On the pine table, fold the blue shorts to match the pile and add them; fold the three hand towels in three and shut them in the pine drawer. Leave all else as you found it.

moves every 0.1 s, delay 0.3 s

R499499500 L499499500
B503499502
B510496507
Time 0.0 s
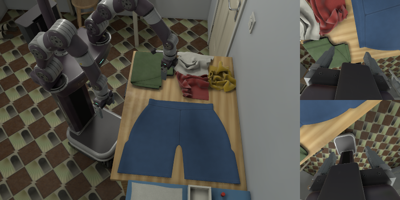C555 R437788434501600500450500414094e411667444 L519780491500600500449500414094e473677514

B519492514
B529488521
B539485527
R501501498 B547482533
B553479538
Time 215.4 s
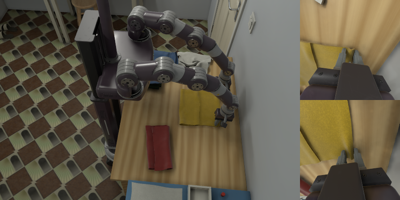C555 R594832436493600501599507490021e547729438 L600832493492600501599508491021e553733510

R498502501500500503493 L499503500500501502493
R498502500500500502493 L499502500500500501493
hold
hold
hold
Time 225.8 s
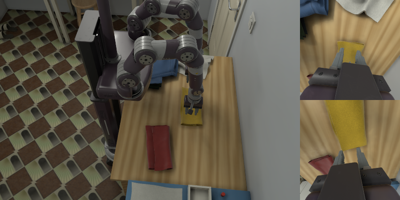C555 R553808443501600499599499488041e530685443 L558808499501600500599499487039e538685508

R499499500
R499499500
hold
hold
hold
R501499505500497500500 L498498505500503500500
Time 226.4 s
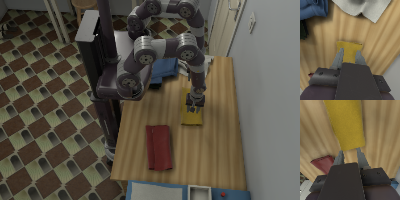C555 R554807444500600500599500487041e530684444 L559807500500600500599500487039e538684509

R503499511500494499500 L497497511500507500500
R505499520500491499500 L495495518500511500500
R507499526499488499500 L493494523500514500500
R508499529499486498500 L493493525500516500500
R508499529500486498497 L493494525500516500500
R508500529500486498500 L493494525501516500500
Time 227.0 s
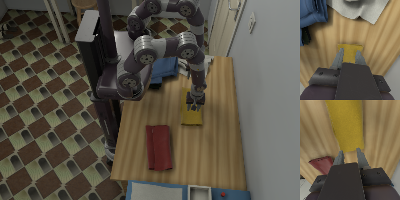C555 R556807450501600499600499497041e530685449 L558806505500600500597500476039e538682513

R508500528500486499500 L494494524501516500500
R509499528500487499500 L494495524500516500500
R509499529500487498500 L494495524500516500500
R509499530500486498500 L495495523501516500500
R508500529500486499500 L495496523501517500500
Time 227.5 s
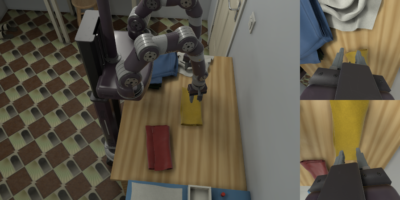C555 R560807465503600498597497523038e530687459 L555803518500600500586500448039e537678523

R509499529500486499500 L496497523500517500500
R509500529500486498500 L496497523500516500500
R510500530500486498500 L496497523501516500500
R509501529500487498500 L496498522501516500500
R510503529500487498500 L497498522500516500500
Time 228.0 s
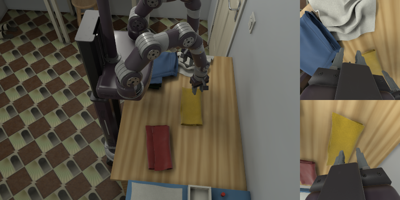C555 R566807481506600498588495547038e530690469 L553801530500600500566499425039e537676532

R510506529499487498500 L498498522500516500500
R510508530499486497500 L497498522501516500500
R509509530499486497500 L497498521501517500500
R510511530499487498500 L497497521500517500500
R511512530499487498500 L498497521500516500500
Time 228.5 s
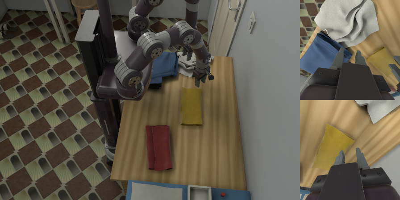C555 R571810497509600498574494567038e530697478 L552801543501600500542500409039e536675542

R510513530499487497500 L498498521501516500500
R511513530500487497500 L498499520501516500500
R511514530500487498500 L498499520500516500500
R510514529499487498500 L499498519500515500500
R508512523499489498500 L499498516501512500500
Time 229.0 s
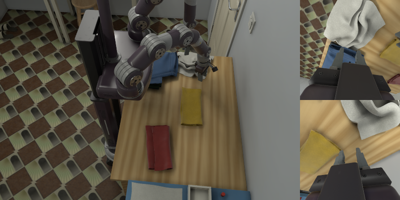C555 R577816513514599498555494583038e530711487 L551800554501600500513500401039e535675551

R506508516500493498500 L499499511501509500500
R503504508501496498500
hold
hold
hold
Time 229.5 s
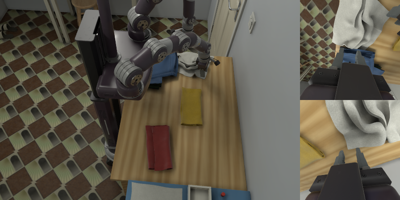C555 R582822526516599499539495592038e529724491 L551800563500600500491500400039e534675556

L499499500
hold
hold
R499498498
hold
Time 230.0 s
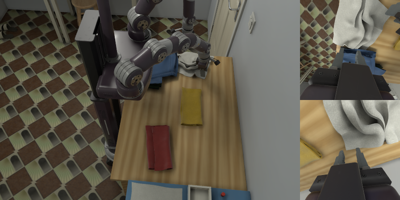C555 R582822526517599500538494592038e529723491 L551800563500600500491500400039e534675556

hold
hold
R499505500
R498511500
R498513499
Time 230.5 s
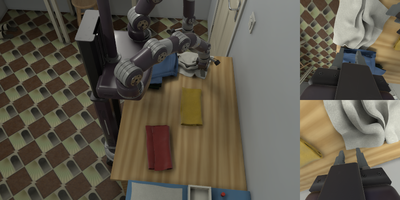C555 R582822526517599500539494592038e530723491 L551800563500600500491500400039e534675556

R499512499
R498513500500501500500
R498512500
R498507499
hold
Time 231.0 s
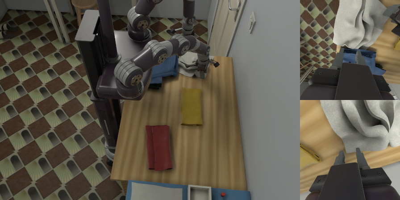C555 R582828526517599499539494592038e529730491 L551800563500600500491500400039e534675556

hold
R499499499
hold
R499500499
R499502499
R500502499
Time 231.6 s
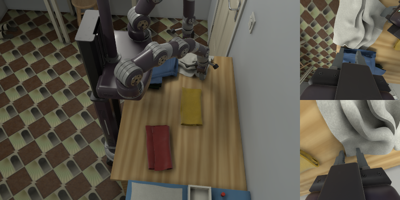C555 R582831526517599499539494592038e529732491 L551800563500600500491500400039e534675556

R500502499
R499502499
R499502499
hold
hold
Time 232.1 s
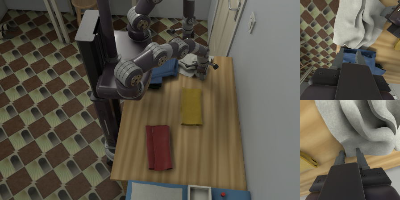C555 R582832526517599500539494592038e529734491 L550800563500600500491500400039e534675556

hold
R499502499500500500494
hold
R498502498501500500494
R498502498502500499500
R498502498502500499494
R498502498502499499500
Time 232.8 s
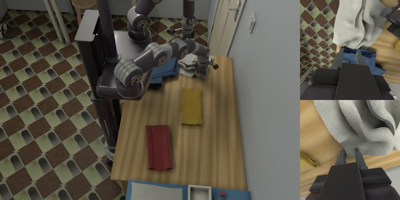C555 R582832526517599501539492592026e529734491 L550800563500600500491500400039e534675556

R498502499502499499494
R499503499503500499500
R499502499502500499493
R499502499501500500493
R498502500500500500500
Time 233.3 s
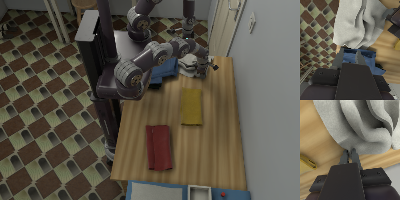C555 R582832526519598506539487591015e530731490 L550800562500600500491500400039e534675556

R498502499
hold
hold
hold
hold
hold
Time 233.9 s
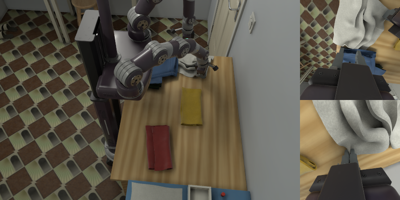C555 R582832526519598507539486591006e530730490 L550800563500600500491500400039e534675556

hold
R498503499
hold
R498502499
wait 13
R498503499
hold
R498502499
hold
hold
hold
hold
hold
hold
hold
hold
hold
hold
R498503499
hold
R498502499
hold
hold
hold
hold
hold
hold
hold
hold
hold
R498503499
hold
R498502499
hold
hold
hold
hold
R501500497500499499500
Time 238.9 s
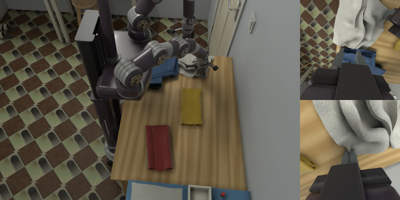C555 R582832526519598507539486591006e530730490 L550800563500600500491500400039e534675556

R504497496501498498500
R509494493502497496500
R513490491503496495500
R515491490503495494500
R516493491502496494500
R516496491502497494500
R517497491502497494500
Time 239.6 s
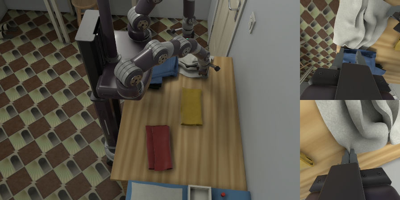C555 R587829524525596511533481592006e532726487 L551800563500600500491500400039e534675556

R516498491502498494500
R517498491502498493500
R517498491502498493500
R517498491502498493500
R518498491502498493500
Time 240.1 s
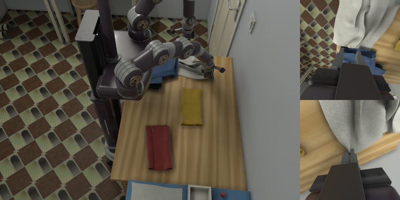C555 R596828519534593515526475593006e534726483 L551800563500600500491500400039e534675556

R518498491502497493500
R519498491502497493500
R518498491502498494500
R515499492502499495500
R510499495502499496500
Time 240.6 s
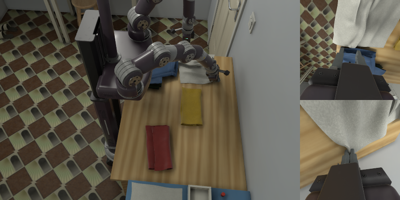C555 R606827515544587520518469593006e537729478 L551800563500600500491500400039e534675556

R505499497
R501498498500500499500
hold
hold
hold
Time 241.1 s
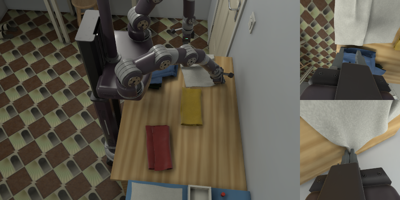C555 R612827512549584523514466593006e538731476 L551800563500600500491500400039e534675556

hold
L500499492
L500500483
L501501472500499500500
L502502465500497500500
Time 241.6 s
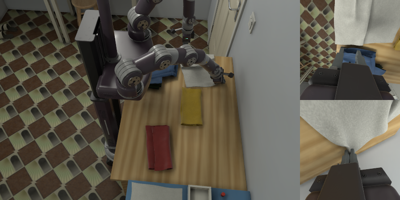C555 R612827512549584523514466593006e538731476 L551800562500600500491500400039e534675555

L503504462500497500500
L502506463500497500500
L502508464499498500500
L502510465499498500500
L502511466500497500500
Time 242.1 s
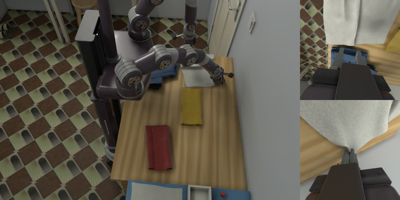C555 R612827512549584523514466593006e538731476 L552801547500600501494501400039e538677542

L502511467500497500500
L502512468500498500500
L502513469500498500500
L501516471501498500500
L501519472502499499500
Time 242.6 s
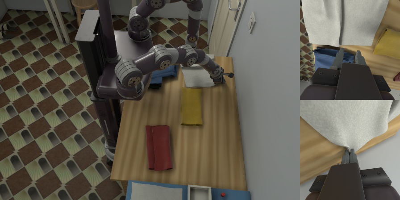C555 R612827512549584523514466593006e538731476 L554807529500600500499500400039e542682529

L501524473503500499500
L500525475503500499500
L500521481502500500500
L500515488502500500500
L500508494
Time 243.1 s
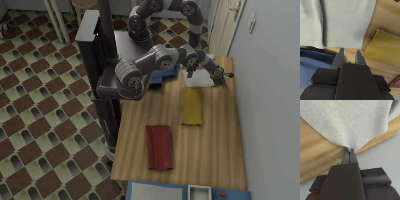C555 R612827512549584523514466593006e538731476 L555818515499600504501504400039e540694516

hold
hold
hold
L500504496
L501509494499500499500
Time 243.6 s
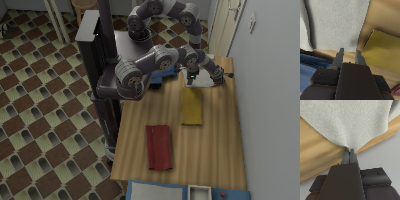C555 R612827512549584523514466593006e538731476 L556823510499600506501506400039e540699512

L501511495
L500511497
L500511498
L498511500
L499507500
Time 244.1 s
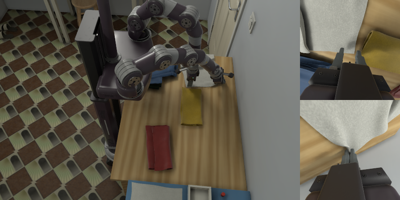C555 R612827512549584523514466593006e538731476 L556827509500600506501506400039e541703511

hold
hold
hold
hold
hold
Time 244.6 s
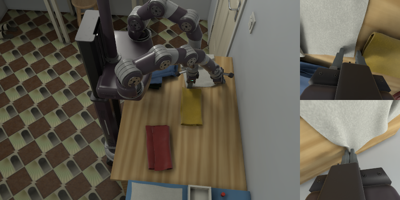C555 R612827512549584523514466593006e538731476 L556831508500600505501505400039e541706511

L499499499
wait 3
L499500499
L499501499
L499501500
L499501500
L499502500
L499502500
L499502500
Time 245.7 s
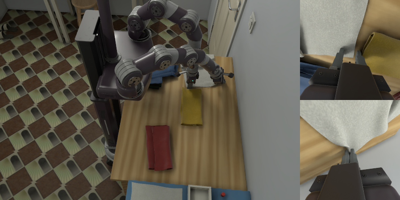C555 R612827512549584523514466593006e538731476 L556832508500600505501505400039e541707511

hold
hold
hold
L499501500500500500493
L499501500501500500500
L499502500501500500489
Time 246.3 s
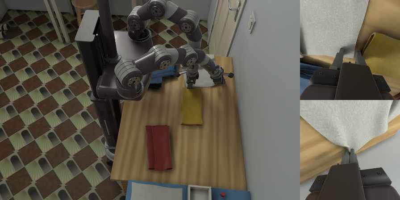C555 R612827512549584523514466593006e538731476 L556832508500600506501506400039e541708511

L499501500502500500500
L498501500502500500494
L499502500502500500500
Re499500500 L499502500501500500497e495505501
L499501500501500500500
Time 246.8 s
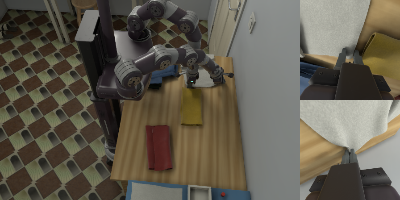C555 R612827512549584523514466593006e538731476 L556832509500600509501509400021e540708510

L499501500501500500496
hold
L499502499501500500497
L498501500501500500500
L499501499501500500500
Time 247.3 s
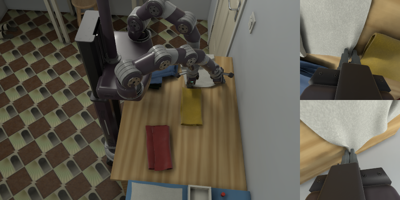C555 R612827512549584523514466593006e538731476 L557832509500599511501511401015e538709510

hold
hold
hold
L499501499500500500503
L499501499500500500494
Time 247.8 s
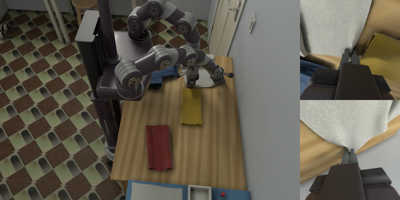C555 R612827512549584523514466593006e538731476 L557832509500599513501513401012e537709509

L499501500499500500485
hold
hold
hold
hold
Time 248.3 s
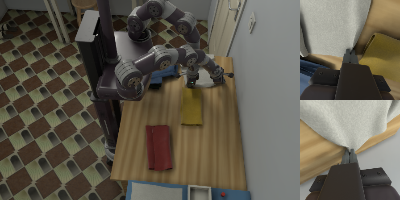C555 R612827512549584523514466593006e538731476 L556832509500599513501513401005e537709510

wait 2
R498497496500502500500 L498495505501503500500
R497495492501505500500 L497488511501506500500
R495490488501509500500 L497479519501510500500
R493486486501512500500 L497473524502514500500
R493482488502513501500 L499472526502516500500
R493481490503512503500 L502475526503516499500
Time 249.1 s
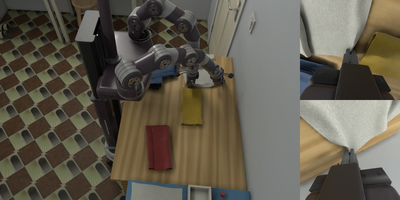C555 R611826510550584521519466592006e536729475 L556829512501599513495513401004e536704513

R493479493504512504500 L504478525503516499500
R493478494504512504500 L504479523503516498500
R493476494504512503500 L504478521503516498500
R492475493504512503500 L504478519503516498500
R491474493504512503500 L504477515503516498500
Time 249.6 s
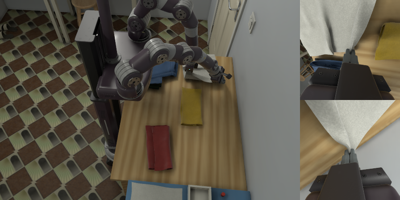C555 R608817505551585515540462584006e532721473 L557816525506599515468516407004e532693522

R491475492505512503500 L505476512503516498500
R491475491505511502500 L507476511503516497500
R490475490505511502500 L508476510503516497500
R489474489505511502500 L509475509503516497500
R489474489505511501500 L511474508503515497500
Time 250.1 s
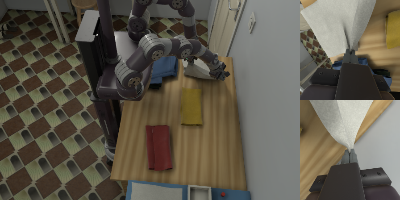C555 R604804501549586512558458570006e527709470 L560804534515598516443522420005e526683529

R489473488505511501500 L512473507502515497500
R488473488505511502500 L512473505502516497500
R488472487505512502500 L513473504502516497500
R489471486505512501500 L513472503503516496500
R490470485505511501500 L513470501503515496500
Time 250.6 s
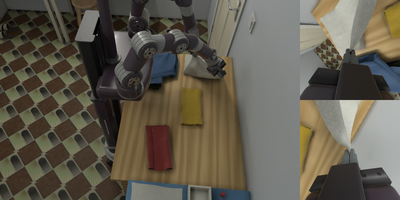C555 R599791496550586510571453553006e521696466 L566791539525596514425528440005e521672533

R489468484504511500500 L513468498502514495500
R489465482504511499500 L514466494502513494500
R489462481504511498500e476480486 L514462491502513493500e492488499
R489459480503511498500 L514459486502513493500
R488458478503511498500 L515458483502513492500
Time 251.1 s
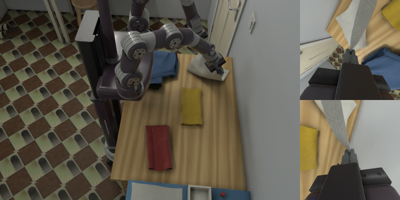C555 R594775488551585507580449533006e512684460 L573776540535593510414536464005e517661534

R489459476503511498500 L515460480502513492500
R490461475503512498500 L516461479502513493500
R492464474503512498500 L517464477502513493500
R494468473503511497500 L517469476502512493500
R496472471502508497500e494465492 L517472474501510493500e494497497
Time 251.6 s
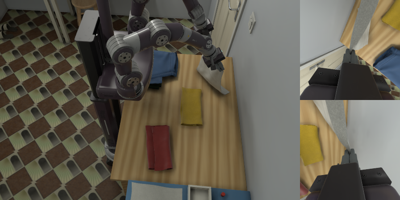C555 R588755477556583503582444513006e498673452 L581755532549587504414549486005e509649532

R499475469501506498500e500463493 L517475472501507494500e494500494
R504479467501504498500e501474492 L518478468501505495500
R509480464500504498500e502482490 L518480464500504496500e501502494
R512482461500504497500e504485490 L517482460500504496500e504504488
R512486459500503497500 L515486459500503495500e506505486
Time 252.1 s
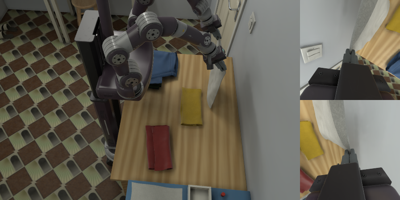C555 R587740462560580498580440498006e493660447 L590740518558582498418558502005e506647529

R511489459501503497500 L513490458500503495500e507505484
R509492459500503498500 L510493459500503496500e509506483
R507496459500502498500 L508496459500502497500e510508483
R505498458 L506499459e510509480
R505499457 L504500458e509510479
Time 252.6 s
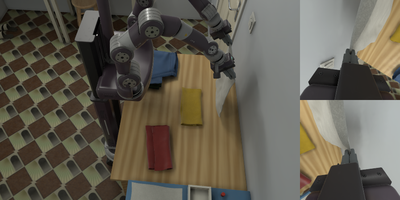C555 R593733441564577495577436493006e496654441 L598733497563578495423563507005e510650521

R504499458499500498500 L503499459500501498500e508510479
R502499466 L502499467e507508483
R500498476 L500498477
R499498488 L499498489
hold
